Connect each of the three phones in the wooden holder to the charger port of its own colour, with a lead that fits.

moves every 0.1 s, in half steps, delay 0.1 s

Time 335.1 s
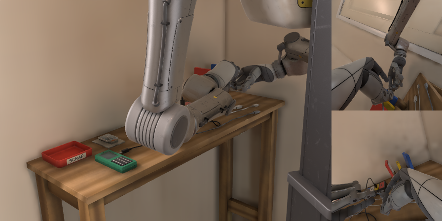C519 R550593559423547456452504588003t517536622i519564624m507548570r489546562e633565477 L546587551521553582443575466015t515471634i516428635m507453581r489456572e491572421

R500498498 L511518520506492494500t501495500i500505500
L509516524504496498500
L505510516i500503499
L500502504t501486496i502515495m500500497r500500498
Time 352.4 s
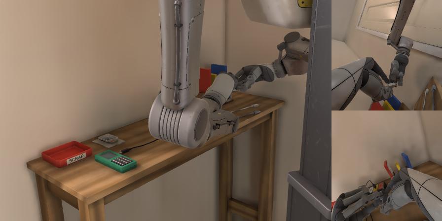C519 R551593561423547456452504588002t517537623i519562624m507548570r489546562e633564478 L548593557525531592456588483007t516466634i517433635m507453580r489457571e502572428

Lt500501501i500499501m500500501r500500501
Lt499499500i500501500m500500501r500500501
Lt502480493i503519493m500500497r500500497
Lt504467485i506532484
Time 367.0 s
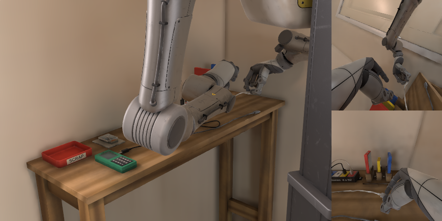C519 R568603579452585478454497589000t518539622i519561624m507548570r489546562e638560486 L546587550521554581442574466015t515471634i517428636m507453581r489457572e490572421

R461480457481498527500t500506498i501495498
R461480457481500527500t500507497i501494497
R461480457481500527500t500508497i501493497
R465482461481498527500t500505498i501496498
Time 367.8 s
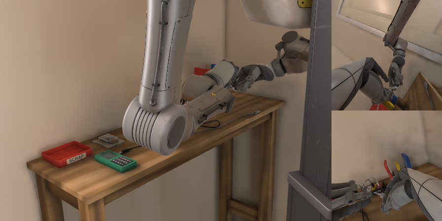C519 R551594561425551458453503588000t518539622i519561624m507549569r489546561e633565478 L546587551521554581442574465015t515471634i517428636m507453581r489457572e490572421

hold
R500498498
hold
L500500498502500500500
L500502502506500502500
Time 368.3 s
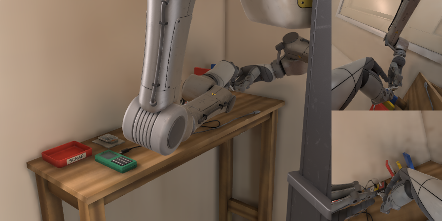C519 R550593559423547457453503588000t518539622i519561624m507548569r489546562e633565477 L546587551521554581442574465015t515471634i517428636m507453581r489457572e490572421

L502506506508500504500
L504508512512500504500
L505510516514500504500t500498500i499502500
L505510518510500504500t501495500i500505500
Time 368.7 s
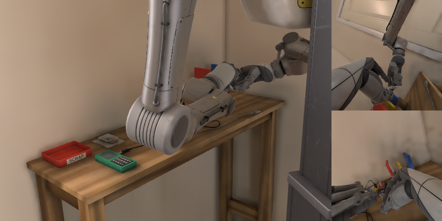C519 R550593559423547457453503588000t518539622i519561624m507548569r489546562e633565477 L546589552520550584441575470015t515471634i517428636m507453581r489457572e492572422

L503510518t501491498i501509498m500500499r500500499
Lt500499500i500502500r500499500
L502500502t500499500i500501500r500499500
L500498498t500490498i501511497m500500499r500500499
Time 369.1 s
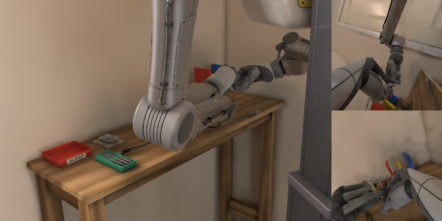C519 R550593559423547457453503588000t518539622i519561624m507548569r489546562e633565477 L547591556519546587439575473005t516465633i517435635m507453580r489457571e494572426

Lt500501500i500501500m500500501r500501500
Lt500500501i500501501
Lt500498500i500501500
Lt502481494i503518493m500500497r500499498
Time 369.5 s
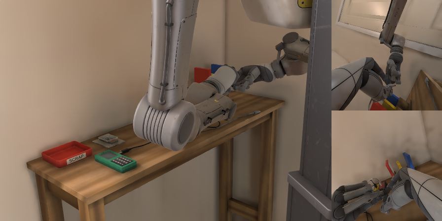C519 R550593559423547457453503588000t518539622i519561624m507548569r489546562e633565477 L547591556519547587439575473003t516464634i517437635m507453580r489457571e495572426

Lt504466485i506532484r500500497
Lt499499500i500501500m500501500r500499500
Lt501486495i503514494m500501499r500500499
Lt502473487i505527486m500500497r500499497
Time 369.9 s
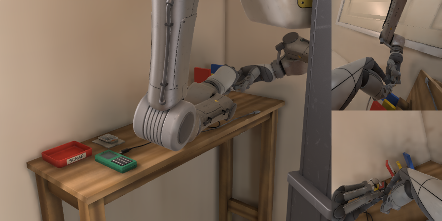C519 R550593559423547457453503588000t518539622i519561624m507548569r489546562e633565477 L547591556519547587439575473000t517458633i518441634m507452578r489457569e495572426

Lt504467483i507532482m500500496r500500497
Rt501505498i500497499m500500501 Lt504467483m500500497r500500497
Lt503468484i506532482m500500497r500500497
Lt504468484m500500497
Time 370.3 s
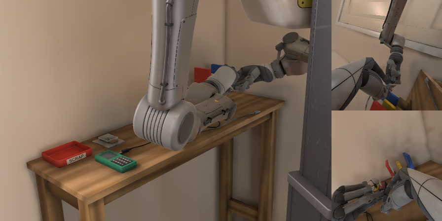C519 R550593559423547457453503588000t518539622i519561624m507548570r489546562e633565477 L547591556519547586439575473000t517458633i518441634m507453575r489456567e494572426

Lt504468484m500500497r500499497
Rt500504499i500498499 Lt504468484m500500497r500499497
Rt500501500i500499500 Lt503468484m500500497
Rt500499500i500501500 Lt503469484m500500497r500499498
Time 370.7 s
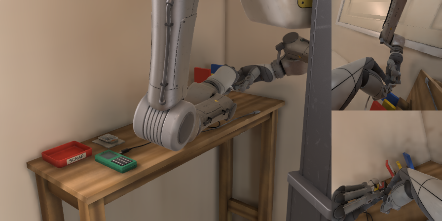C519 R550593559423547457453503588000t518539622i519561624m507548570r489546562e633565477 L547591556519547586439575473000t517457633i518441634m507453572r489455563e495572426

Lt503468484m500499497
Rt500498500i500501500 Lt503468484r500499499
Ri500502500 Lt503468484i506532481
Rt499496500i499505500m500500502r500499503 Lt503469484
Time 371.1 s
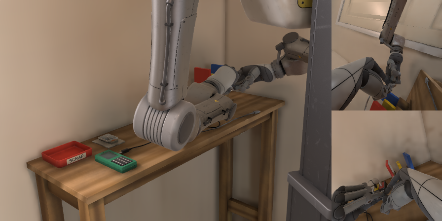C519 R550593559423547457453503588001t518537622i519562624m507548570r489546562e633565477 L547591556519547586439575473000t517457633i518441634m507452568r489454561e495572426

Rt499493500i499508500m500501504r500499505 Lt503469484
Ri499507500m500500507r500498507 Lt503469484
Rt499497500m500500506 Lt503469484
R502498500m500499505r500499504 Lt503469484
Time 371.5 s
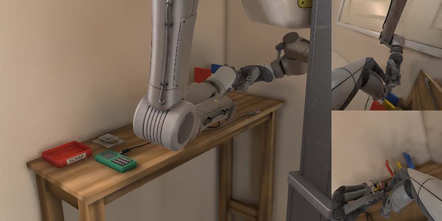C519 R550593559423547457453503588011t517531622i518570624m507548576r489544568e633565477 L547591556519547586439575473000t517457633i518441634m507452568r489454560e495572426

R516488509m500500502 Lt503469484
R531480519502500498500m500500502 Lt503469484
R535486537506500488500r500500501 L498490506496498504500t503469484
R528498551513502476500 L496482514490496510500t503469484
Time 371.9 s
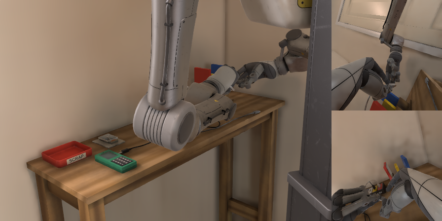C519 R554591563424549457453503588012t516531622i518571624m507547579r489544571e635564479 L547591556518547586439574472000t517457633i518441634m507452568r489454560e495572426

R520504559519502471500 L493472522483492515500t503469484
R516510557521502467500 L491466528479490519500t503469484
R514510556521502467500 L491460530477490523500t503469484
R512510556521502467500 L489458532477490525500t503469484
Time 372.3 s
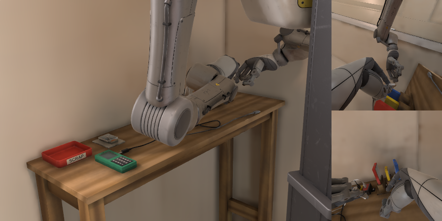C519 R559594576437570466454502589012t516531622i518571624m507547580r489544571e636559488 L545585562507560580432562460000t517457633i518441634m507452568r489454560e493571430

R512512556521502467500 L489458534477488525500t503469484
R512512556521502467500 L489460534475488523500t503469484
R510512552519502469500 L491460532475490523500t503469484e477462587
R511512546517502471500 L489460534475490523500t503469484e471452597
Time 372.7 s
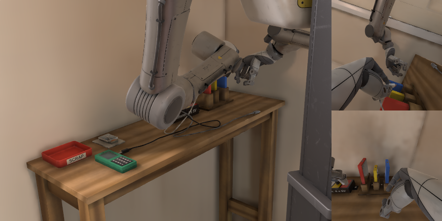C519 R563597589456587478455499589012t516531622i518571624m507547580r489544571e633554496 L542578569489573568427540445000t517457633i518441634m507452568r489454560e489567444

R507508536515502476500 L489462534475488525500t503469484e483448598
R503504524511502484500 L487462534477488525500t503469484
R502502512506502492500 L483462539477490523500t503469484
L474466547477490521500t503469484e499434588
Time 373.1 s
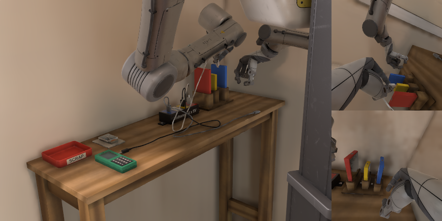C519 R565600597469594487456498590012t516531622i518571624m507547580r489544571e629550501 L538570577470579553427516434000t517457633i518441634m507452568r489454560e486556464

L458478553486494514500t503469484e486440570
R500498496 L446494554t503469484e481458541
L459512537500498500500t503469484e489482518
L479522515t504467483i506533481
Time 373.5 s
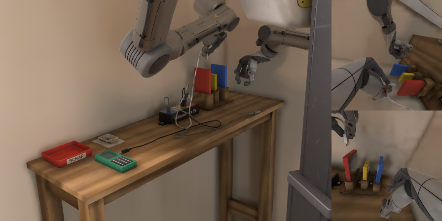C519 R565600598469594487456498590012t516531622i518571624m507547580r489544571e629550501 L529567588461581544429504430000t517457633i518441634m507452568r489454560e484545478

L494518502t504467483
Lt504467483
Lt504467483
Lt504467483
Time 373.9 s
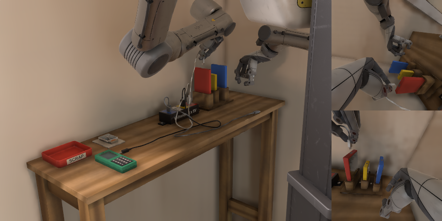C519 R565600597469594487456498590012t516531622i518571624m507547580r489544571e629550501 L528571589461581544429504430000t517457633i518441634m507452568r489454560e483545478

Lt504467483
L500500498t504467483
L500504496502502502500t504467483
L500506496t504467483
L498506498502502502500t504467483
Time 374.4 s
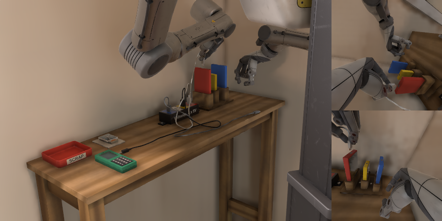C519 R565600598469594487456498590012t516531622i518571624m507547580r489544571e629550501 L528572589461580545428504430000t517457633i518441634m507452568r489454560e483545477

L498506498t504467483
L498506498t504467483
L500508498t504467483
L500508498t504467483
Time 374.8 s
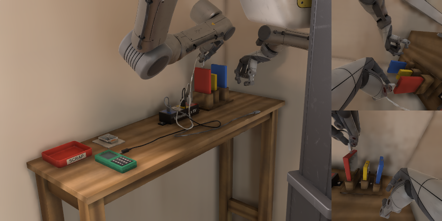C519 R565600597469594487456498590012t516531622i518571624m507547580r489544571e629550501 L528573589460580546428504431000t517457633i518441634m507452568r489454560e483546477

L500506496t504467483
L500506496t504467483
Lt504467483
L498504498t504467483
